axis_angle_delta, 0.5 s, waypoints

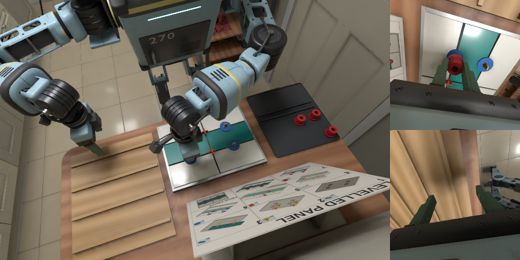R 400 -346 106, 1 1 -100, -100 0 -1, 81. L 524 -86 74, 0 -1 -100, -100 -1 0, 28. Base. Camera 811 -108 701, -50 9 -86, 30 95 -7

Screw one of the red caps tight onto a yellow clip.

right position: 0.0 0.0 0.0
left position: 0.0 -0.1 -0.8; rotation: -0.02 0.09 -1.00 0.1; gripper: 0.0
base: 0.0 0.0 0.0
